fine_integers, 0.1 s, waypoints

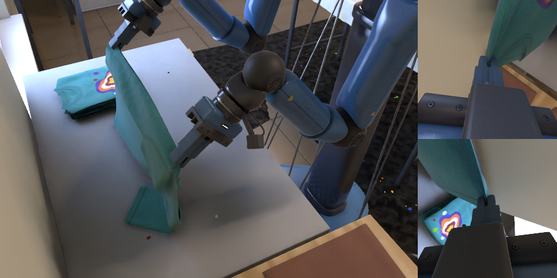R 558 -236 275, 76 0 -65, 65 0 76, 3. L 559 202 274, 76 0 -65, -65 0 -76, 4. Base. Camera 725 684 832, -30 -64 -71, -90 43 0
55823,-23557,27548,17151,17090,7821,340,55867,20170,27359,-17062,17102,-7841,362,0,0,0

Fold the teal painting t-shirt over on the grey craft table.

52683,-23402,24604,17078,17007,7911,292,52752,20363,24376,-17017,17023,-7956,0,39,5,1
